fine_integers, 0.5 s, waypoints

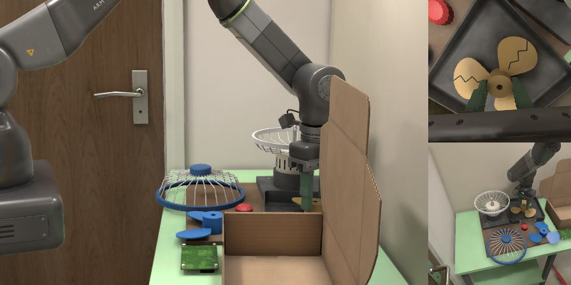R 641 -79 53, 0 0 -100, 93 35 0, 38. Camera 104 -1015 416, 33 92 -23, 94 -33 0
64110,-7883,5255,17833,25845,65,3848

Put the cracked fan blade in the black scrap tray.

64060,-7866,4329,17834,25838,72,6047
